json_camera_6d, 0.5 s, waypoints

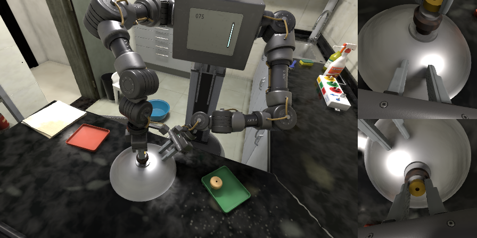R -137 122 658, -6 73 68, 16 68 -72, 25. L -65 147 729, -74 66 16, -42 -63 65, 30. Camera 1418, 6 -73 -68
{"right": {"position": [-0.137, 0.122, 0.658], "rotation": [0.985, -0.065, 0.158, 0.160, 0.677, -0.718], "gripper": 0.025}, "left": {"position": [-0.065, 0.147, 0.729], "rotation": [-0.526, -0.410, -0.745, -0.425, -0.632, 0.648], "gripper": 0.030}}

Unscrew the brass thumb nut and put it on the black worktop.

{"right": {"position": [-0.137, 0.121, 0.656], "rotation": [0.721, -0.437, 0.538, 0.690, 0.522, -0.501], "gripper": 0.015}, "left": {"position": [-0.066, 0.151, 0.732], "rotation": [-0.532, -0.403, -0.745, -0.424, -0.635, 0.646], "gripper": 0.030}}
